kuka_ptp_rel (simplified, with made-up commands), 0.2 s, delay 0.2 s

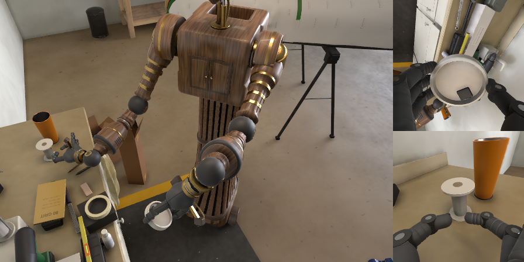R joints 20 17 60 121 85 6, 499 -627 96, -8 -96 -26, -100 9 -1, 17, tips 0 -18 128, 23 102 129, 0 16 130, -23 102 129. L joints 66 -4 50 -150 95 -20, 759 73 375, 29 -54 -79, 76 -38 53, 79, tips 0 49 145, 23 -40 146, 0 -47 146, -23 -42 147. Torso joints 921. Camera 1135 326 1165, -66 -25 -70, -36 93 1

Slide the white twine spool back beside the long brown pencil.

R: PTP_REL {A1 0.04, A2 0.02, A3 -0.11, A4 0.02, A5 -0.04, A6 0.03}
L: PTP_REL {A1 0.05, A2 -0.04, A3 -0.12, A4 -0.04, A5 -0.06, A6 -0.02}
L: GRIP(63.5)
